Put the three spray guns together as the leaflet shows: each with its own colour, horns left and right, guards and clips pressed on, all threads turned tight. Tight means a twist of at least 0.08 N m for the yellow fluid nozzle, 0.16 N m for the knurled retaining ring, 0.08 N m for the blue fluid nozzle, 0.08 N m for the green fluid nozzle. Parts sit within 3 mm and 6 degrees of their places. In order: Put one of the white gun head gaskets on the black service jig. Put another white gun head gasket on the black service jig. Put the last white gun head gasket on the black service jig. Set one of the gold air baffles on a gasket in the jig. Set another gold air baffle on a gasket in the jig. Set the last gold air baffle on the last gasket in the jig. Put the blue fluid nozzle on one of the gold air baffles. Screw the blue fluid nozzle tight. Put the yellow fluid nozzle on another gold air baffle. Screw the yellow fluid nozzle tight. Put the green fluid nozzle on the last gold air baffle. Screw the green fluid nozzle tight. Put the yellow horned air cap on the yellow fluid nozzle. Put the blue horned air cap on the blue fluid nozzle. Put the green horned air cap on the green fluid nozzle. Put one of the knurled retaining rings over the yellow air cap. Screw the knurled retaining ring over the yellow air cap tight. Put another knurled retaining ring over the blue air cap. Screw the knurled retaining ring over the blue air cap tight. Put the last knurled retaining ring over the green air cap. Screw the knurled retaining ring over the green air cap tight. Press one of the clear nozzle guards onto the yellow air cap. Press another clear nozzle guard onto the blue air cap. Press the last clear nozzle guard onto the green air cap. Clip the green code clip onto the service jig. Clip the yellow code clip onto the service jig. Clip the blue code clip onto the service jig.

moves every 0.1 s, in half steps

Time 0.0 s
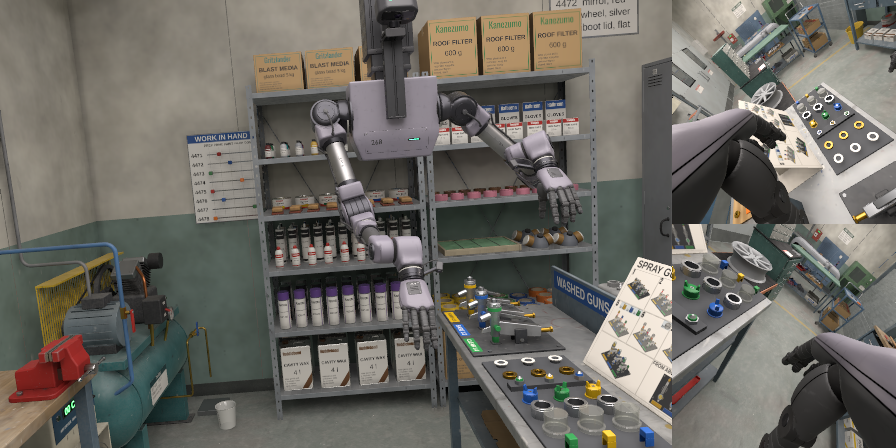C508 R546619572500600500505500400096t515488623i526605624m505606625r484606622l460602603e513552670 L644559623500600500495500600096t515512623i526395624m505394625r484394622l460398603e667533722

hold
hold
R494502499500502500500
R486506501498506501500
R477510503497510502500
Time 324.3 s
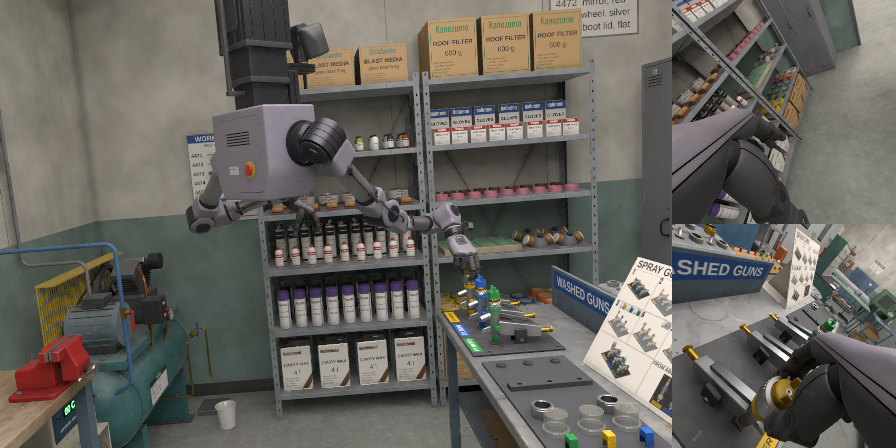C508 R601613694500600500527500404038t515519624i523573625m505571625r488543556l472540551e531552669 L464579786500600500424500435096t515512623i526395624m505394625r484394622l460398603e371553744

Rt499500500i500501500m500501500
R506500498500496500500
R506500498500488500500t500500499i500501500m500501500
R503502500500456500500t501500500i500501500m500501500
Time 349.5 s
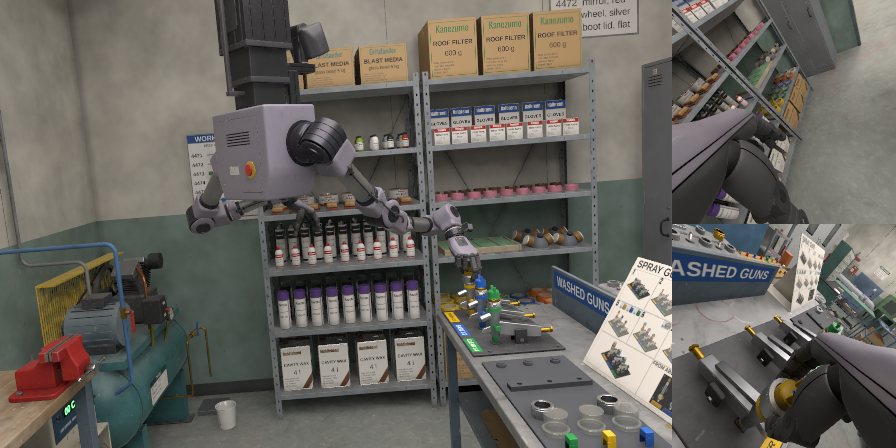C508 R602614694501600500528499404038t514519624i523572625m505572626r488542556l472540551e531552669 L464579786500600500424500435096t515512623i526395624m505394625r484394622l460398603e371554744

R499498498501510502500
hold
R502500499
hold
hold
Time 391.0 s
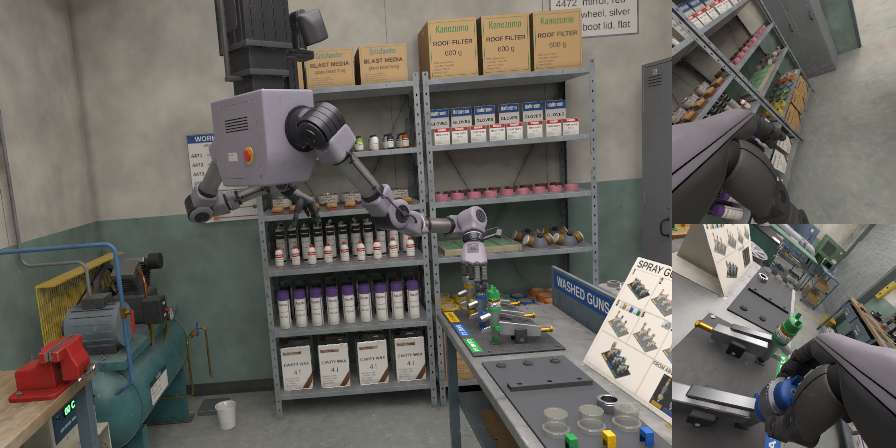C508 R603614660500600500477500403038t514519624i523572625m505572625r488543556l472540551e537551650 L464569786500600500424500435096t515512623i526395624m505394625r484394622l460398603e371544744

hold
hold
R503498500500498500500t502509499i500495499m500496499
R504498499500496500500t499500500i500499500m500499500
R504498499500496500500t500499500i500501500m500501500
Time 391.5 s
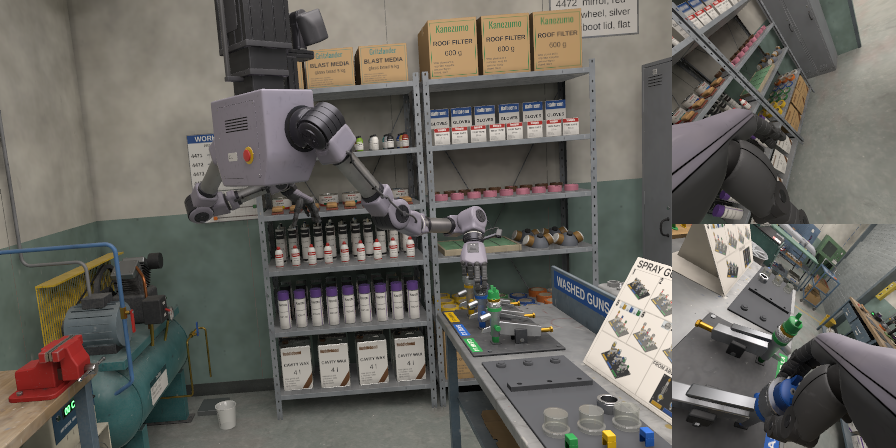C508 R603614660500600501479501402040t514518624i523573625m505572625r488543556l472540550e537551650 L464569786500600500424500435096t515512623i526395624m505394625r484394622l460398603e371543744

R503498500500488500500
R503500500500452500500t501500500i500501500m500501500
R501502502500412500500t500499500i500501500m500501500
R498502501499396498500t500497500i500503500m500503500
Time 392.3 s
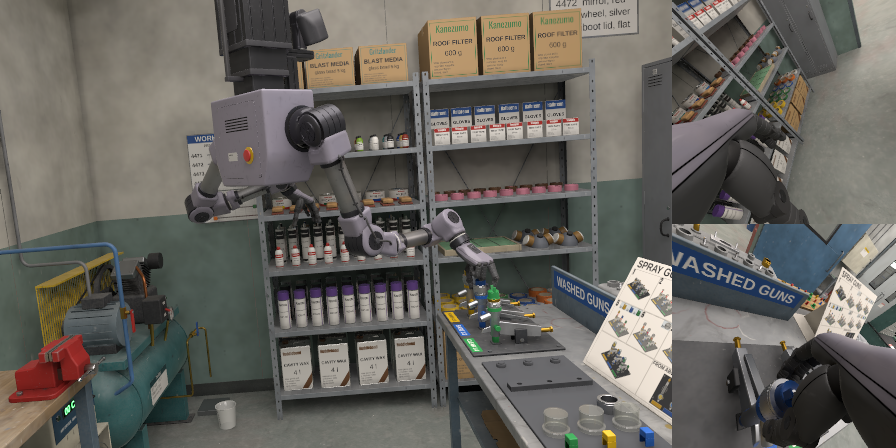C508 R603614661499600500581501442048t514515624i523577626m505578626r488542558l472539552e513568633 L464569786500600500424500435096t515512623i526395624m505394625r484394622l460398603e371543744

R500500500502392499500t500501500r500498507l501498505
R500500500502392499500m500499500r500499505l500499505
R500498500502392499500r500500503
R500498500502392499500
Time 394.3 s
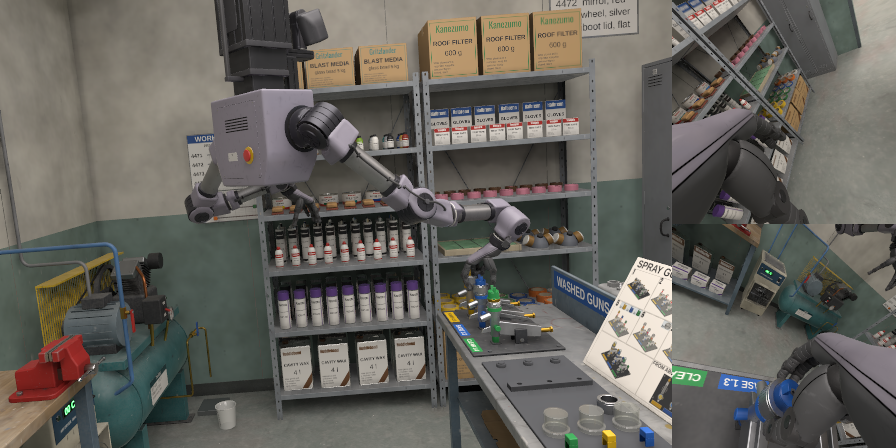C508 R602614661500600500410500543047t515515624i523578626m505577626r489540566l473537559e553545631 L464569786500600500424500435096t515512623i526395624m505394625r484394622l460398603e371544744

hold
R502500499t500504500i500496500m500496500
R502500499500502500500t500505500i499495500m500494500
R502500499500504500500t501505500i499495500m500494500
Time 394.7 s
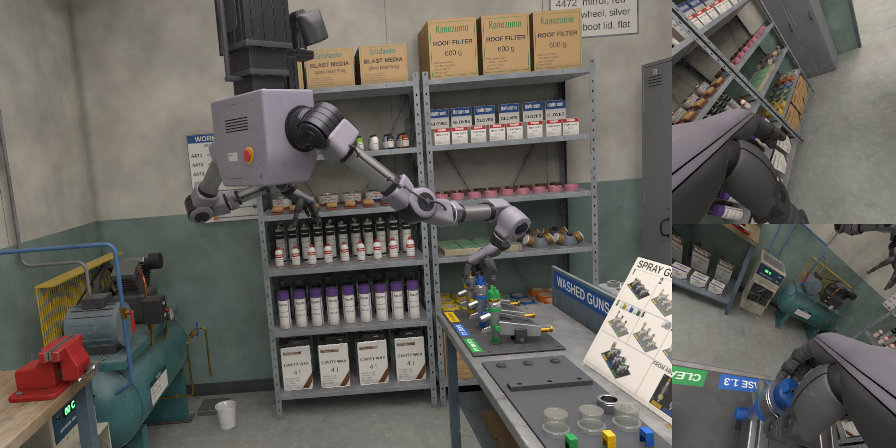C508 R603614660500600500410500544042t514518625i523574626m505574626r489540566l473537559e553545631 L464569786500600500424500435096t515512623i526395624m505394625r484394622l460398603e371543744

R500500500500512500500t501500500i499494500m500499500
R502502499500550500500t501511498i500495499m500494498r500500499
R502502499500588500500t502524495i499490498m500488496r500500497l500500498
R500500497500608500500t503533490i499485496m500485494
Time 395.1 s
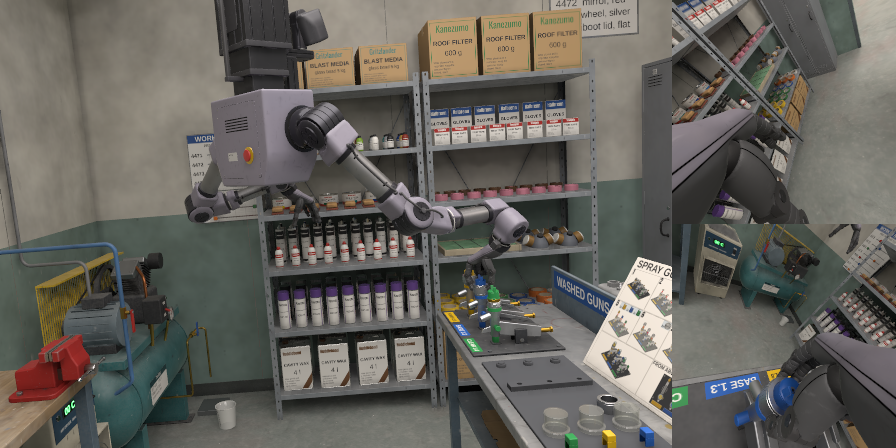C508 R603614661500600499438501579038t514520624i523574626m505573626r489540564l473537558e548551620 L464569786500600500424500435096t515512623i526395624m505394625r484394622l460398603e371543744

R500500500502612499500i499484496r500500497l500500497
R500500500502610499500i499482495m500483494r500500497
R500500500502610499500l500500498
R500500500502610499500r500500497l500500498
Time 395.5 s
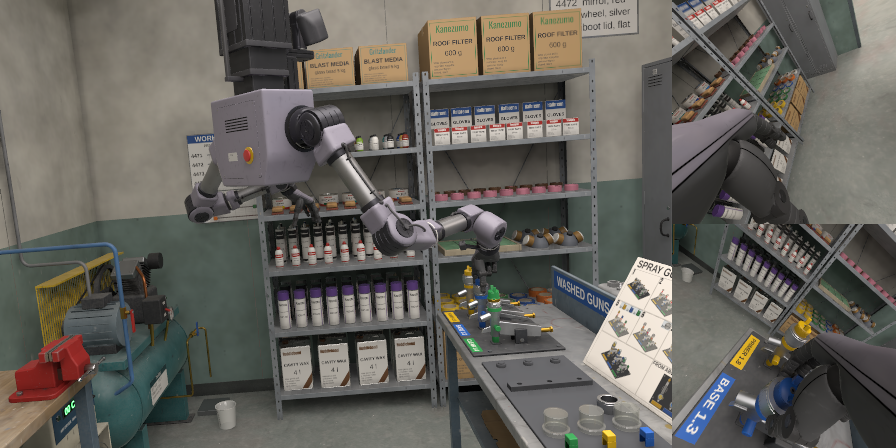C508 R603614661499600499515501599037t514520624i523573625m505572625r489540560l473537555e533559599 L464569786500600500424500435096t515512623i526395624m505394625r484394622l460398603e371543744

R500500500502610499500
R501500502500612497500t504531491i499483496r500501497l500501498
R503500500500610497500
R503500500500608497500
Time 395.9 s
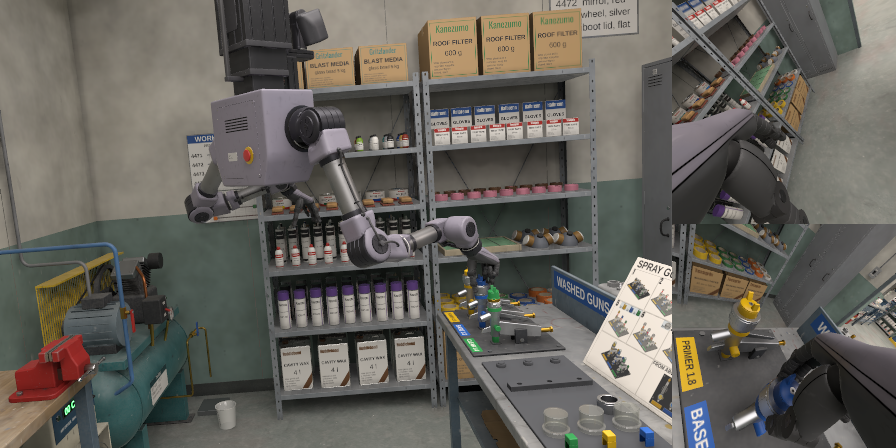C508 R603614661499600500584501555037t514520624i523573625m505572625r488541557l473538553e516567602 L464569786500600500424500435096t515512623i526395624m505394625r484394622l460398603e371544744

R503500500499608498500t505532490m500484495r500501499l500501498
R503500500499600498500
R503498500498590497500
R503498500496576498500
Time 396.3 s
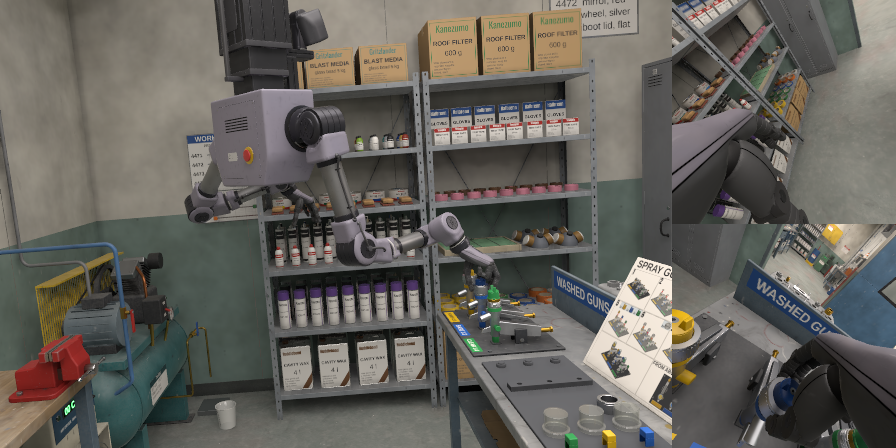C508 R603614661499600500599501487037t513520624i523572625m505572625r488542556l473539552e509570619 L464569786500600500424500435096t515512623i526395624m505394625r484394622l460398603e371544744

R503498500497562500500r500501499l500501499
R504498499499558498500
R503498498499554498500
R503498498500540500500
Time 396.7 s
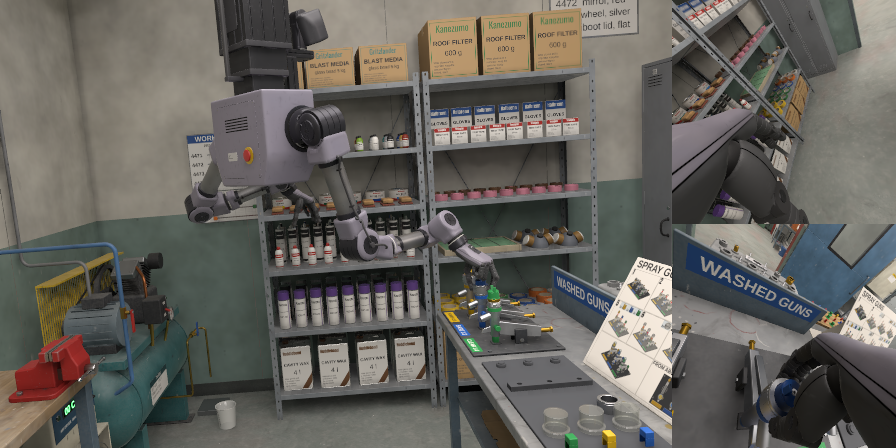C508 R603614661500600501586500449037t509520624i523571625m505572626r488543556l472540551e511569630 L464569786500600500424500435096t515512623i526395624m505394625r484394622l460398603e371544744

R502498499498526501500t511533490i499485496
R499500498500492500500
Rt515533490
hold
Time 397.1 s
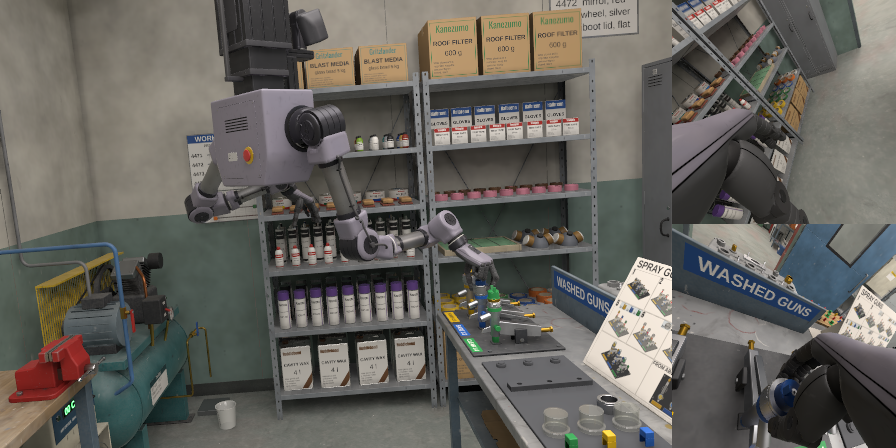C508 R603614661500600501587500451037t510520624i523571625m505572626r488543556l472540551e511569630 L464569786500600500424500435096t515512623i526395624m505394625r484394622l460398603e371543744

R502500499
hold
Rt508521496i499491498m500490497
R500498500497502500500t501504500i500498500m500498500
Rt500499500i500501500m500501500
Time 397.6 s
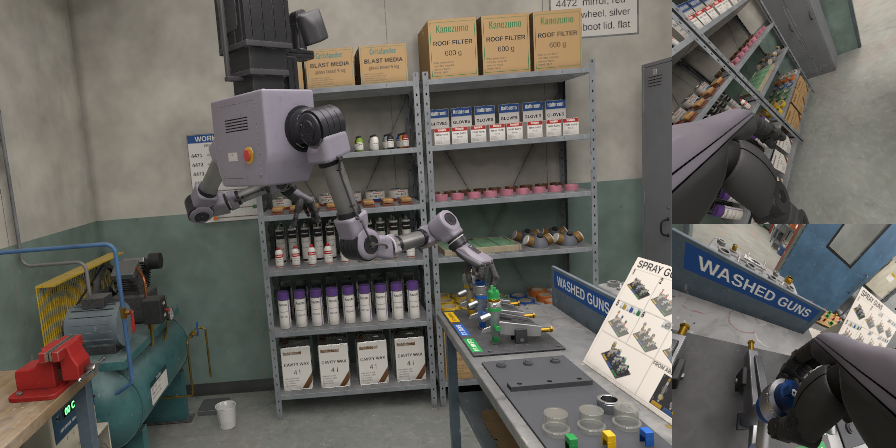C508 R603614661500600500587500451039t510518624i523572625m505573626r488543556l472540551e511569630 L464569786500600500424500435096t515512623i526395624m505394625r484394622l460398603e371544744

R500498500
Rt501500500i500501500m500501500
R500496500t501500500i500501500m500501500
R500492500t501497500i500504500m500504500
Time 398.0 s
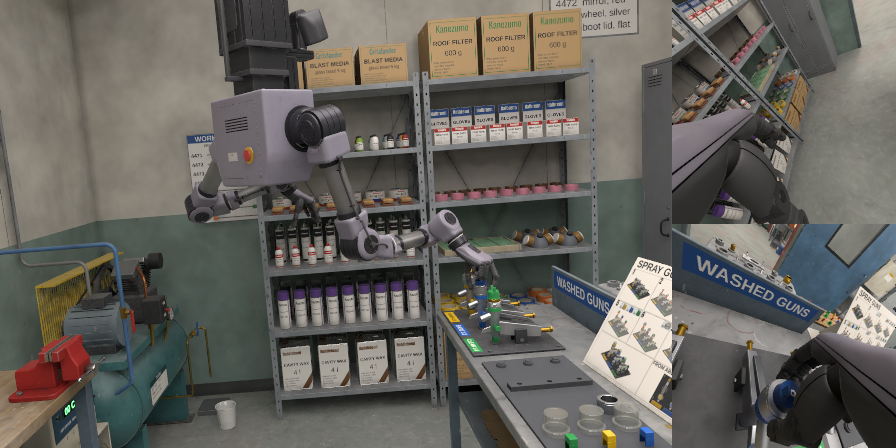C508 R603614661500600500587500451043t510516624i523574625m505574626r488543556l472540551e512569630 L464569786500600500424500435096t515512623i526395624m505394625r484394622l460398603e371544744

R500482500t503494500i501508500m500507500r500498504l500499503
R500468500t503493500i501509500m500508500r500497506l500499504
R500454500t503496500i500505500m500505499r500498508l500499504
R500442500t502499500l500499505
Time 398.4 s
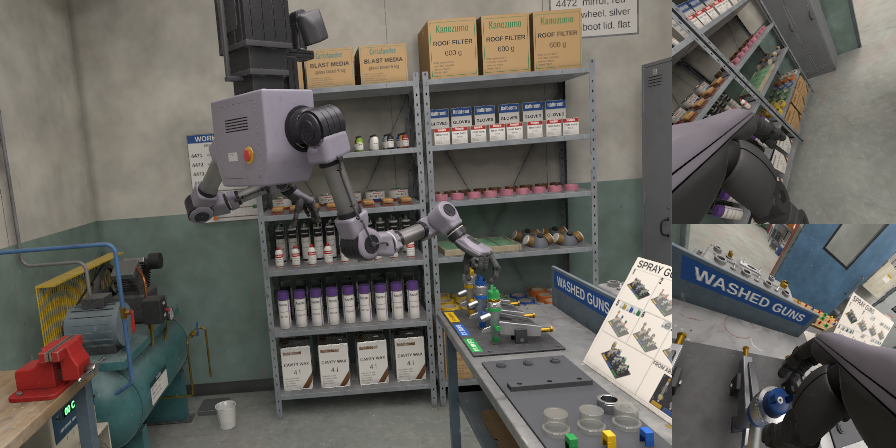C508 R603606661500600500587500450057t514510624i524582625m505582626r489540563l473539555e512568630 L464569786500600500424500435096t515512623i526395624m505394625r484394622l460398603e371543744

R500436500t501501500r500500504l500499504
R501444502t501501500l500499504
R501468502r500500502
R500492500
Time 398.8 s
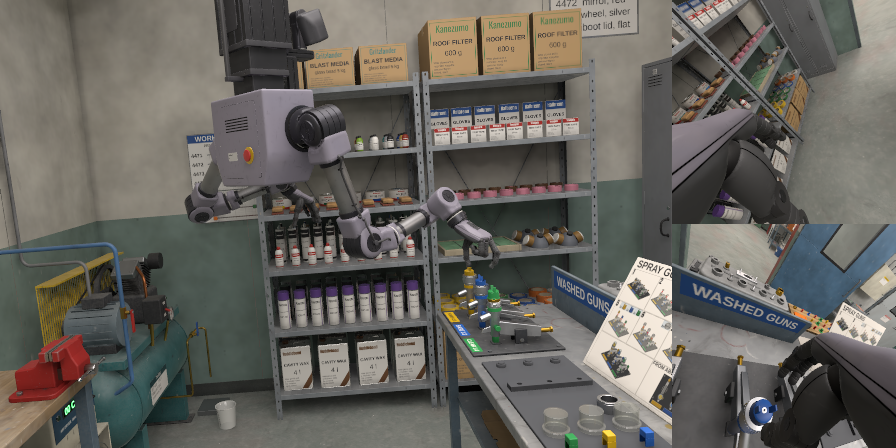C508 R603596661500600500587500450056t515511624i524582625m505582625r489540566l473538559e514568632 L464569786500600500424500435096t515512623i526395624m505394625r484394622l460398603e371543744

hold
hold
B499499501
B494493504
B485483509
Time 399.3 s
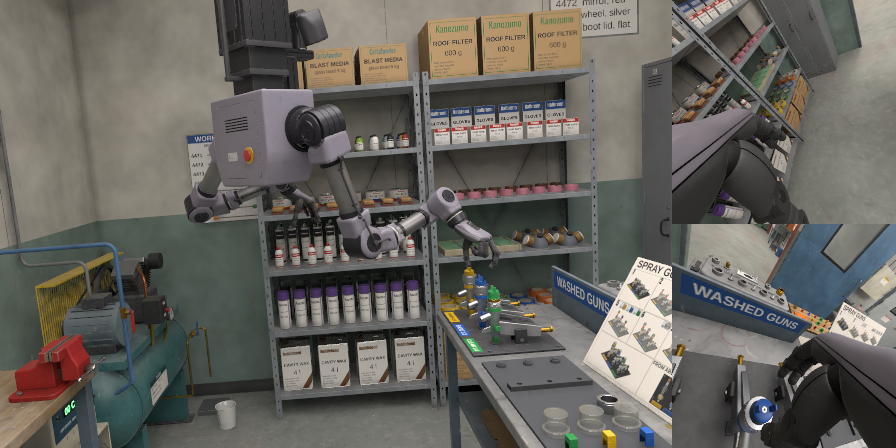C508 R603596661500600500587500451056t515511624i524582625m505582625r489540566l473538559e514568631 L463569785500600500425500434096t515512623i526395624m505394625r484394622l460398603e371543742

B477472514
B470464518
B465457521
B461454523
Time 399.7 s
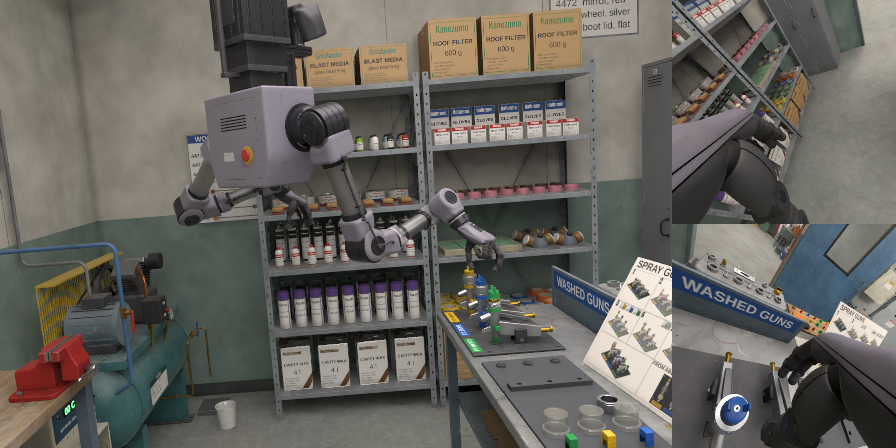C508 R603596649500600500589500455056t515511624i524582625m505582625r489540566l473538559e515568615 L457569767500600500428500430096t515512623i526395624m505394625r484394622l460398603e367543719

B460452525
B461452525
B464456523
B468461520
